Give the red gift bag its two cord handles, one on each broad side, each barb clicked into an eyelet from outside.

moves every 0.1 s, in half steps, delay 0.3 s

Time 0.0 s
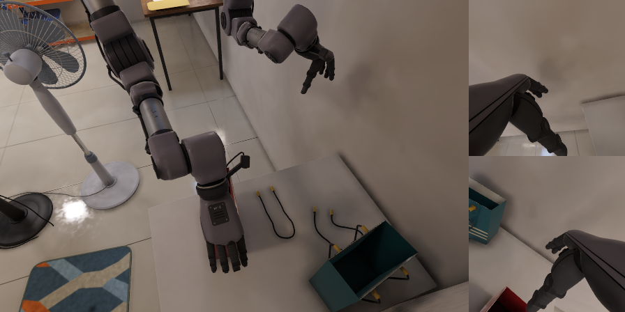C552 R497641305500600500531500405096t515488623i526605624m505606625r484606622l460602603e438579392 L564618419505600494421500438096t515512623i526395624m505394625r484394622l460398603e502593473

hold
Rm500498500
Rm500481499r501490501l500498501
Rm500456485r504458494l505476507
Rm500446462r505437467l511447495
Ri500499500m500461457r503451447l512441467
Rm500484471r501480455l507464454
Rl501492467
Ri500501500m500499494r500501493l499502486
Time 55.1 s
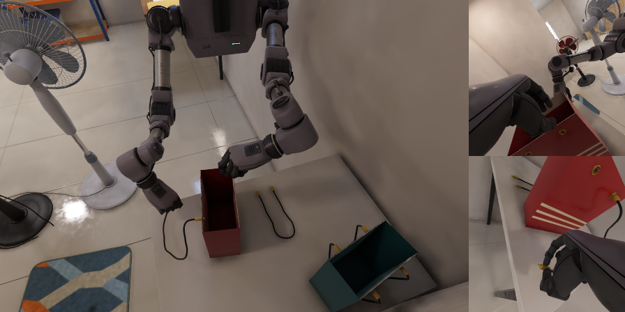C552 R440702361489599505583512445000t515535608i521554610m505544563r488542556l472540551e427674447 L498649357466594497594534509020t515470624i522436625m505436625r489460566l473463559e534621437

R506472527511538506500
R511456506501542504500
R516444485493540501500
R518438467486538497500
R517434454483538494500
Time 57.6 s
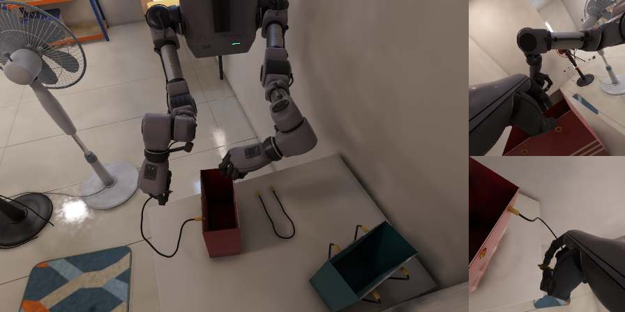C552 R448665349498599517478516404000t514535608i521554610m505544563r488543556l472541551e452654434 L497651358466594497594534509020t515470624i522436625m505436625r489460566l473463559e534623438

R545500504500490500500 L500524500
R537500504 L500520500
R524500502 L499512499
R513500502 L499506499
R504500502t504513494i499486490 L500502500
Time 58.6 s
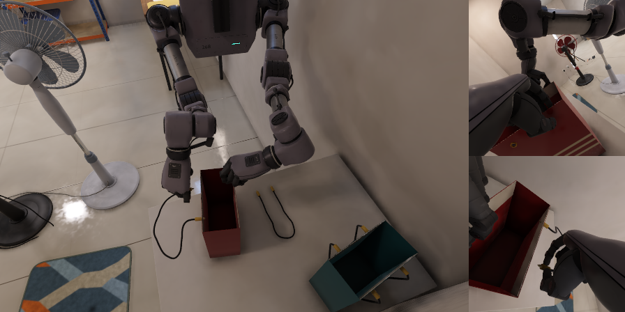C552 R462665351496598517490517402000t514535608i521554610m505544563r488543556l472541551e460653436 L498659358466594497593534509020t515470624i522436625m505436625r489460566l473463559e534624438

R523498501 Lt500496500i500504500
R518500502 Lt500496500i500505500m500504500
R511500500 Lt500496500i500504500m500504500
R508498500 L500502500t500496500i500505500m500504500
R506498500 L500502500t500496500i500505500m500504500
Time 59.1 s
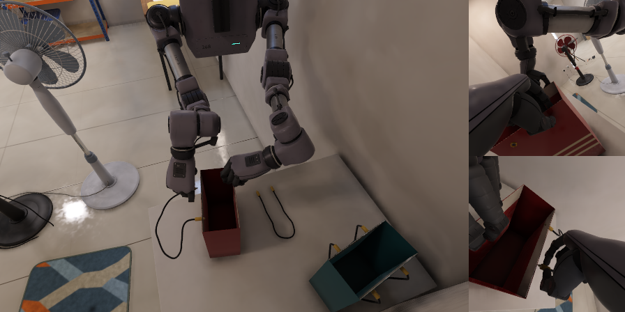C552 R467665351494598517493517402000t515535609i521554610m505544563r488543556l472541551e463652437 L498659358466594497593534509011t515466624i522440625m505440625r489460566l473463559e534624438

R504500502 Lt500496500i500505500m500504500
R504500502 Lt500501500i500505500m500504501
R506500500 Lt500499500i500501500
R506500500 L499502501t502485495i499506497m500504497r500500499l500500499
R504500502 Lt504471487i499512494m500509493r500500497l500500498
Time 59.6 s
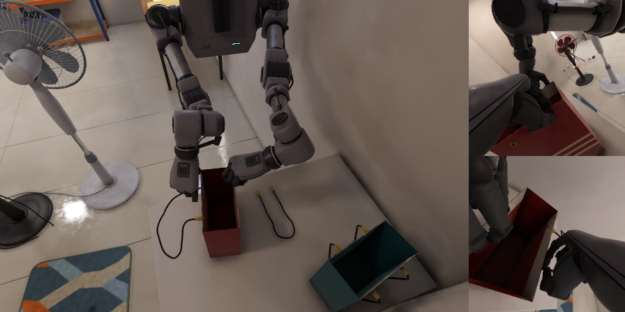C552 R468665352495598517493517402000t515535609i521554610m505544563r488543556l472541551e464652437 L498659358466594497593534509001t515463625i521447626m505446625r489460566l473463559e534624438

Lt505463480i499516492m500514490l500500497
Lt505465482i499517492m500514492r500500497
Lt505467482r500500497l500500498
Ll500500498
R503500500 Lr500500497l500500498
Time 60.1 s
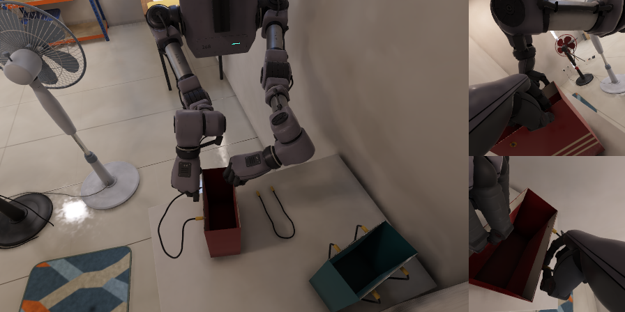C552 R469665352495598517493517402000t514535609i521554610m505544563r488543556l472541551e464652437 L498659358466594497594534509000t514460624i521448625m505448624r489460563l473463557e534625438

Rt506517491i499483486
Rt506519489i499481484 Lr500499497l500499498
R506500500t506521488i498479483
Rm500501500
Lr500499498l500499499
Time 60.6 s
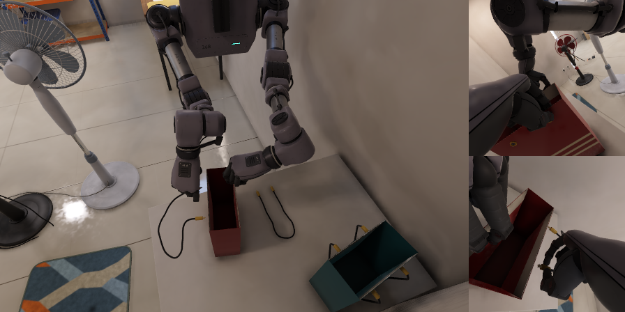C552 R469665352494598517493517402000t514535609i521554610m505544563r488543556l472541551e464652437 L498659358466594497594534509000t514460624i521448625m505448624r489460559l473463554e534625438

hold
R506498500
Lr500499500l500499499
hold
R503500500
